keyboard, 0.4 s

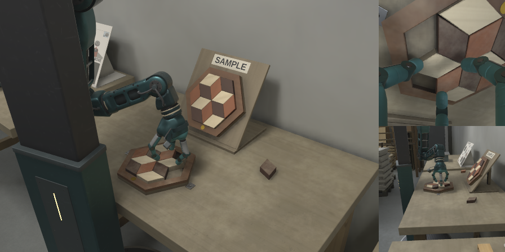R -90 683 976, -17 97 15, -76 -23 61, 59, tips 0 -38 152, 33 19 152, -33 19 153. Base. Camera 747, -2 51 86, 100 4 0

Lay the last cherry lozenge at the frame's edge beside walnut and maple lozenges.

> d2 s2 k2 e2
